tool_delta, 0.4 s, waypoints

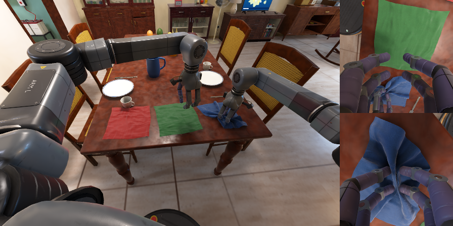R 329 589 533, -1 100 -1, -67 -1 -74, 15, tips 22 -18 173, 22 16 172, -22 15 173, -22 -14 172. L 89 460 519, 0 100 0, -34 0 94, 26, tips 22 23 176, 22 -22 176, -22 -22 176, -22 22 176. Camera 1374, 0 72 69, 100 0 0

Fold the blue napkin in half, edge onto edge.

R500500501499500500507t500497502i500503502m500504502r500497502 L500500501500500500501t500500500i500500500m500500500r500500500
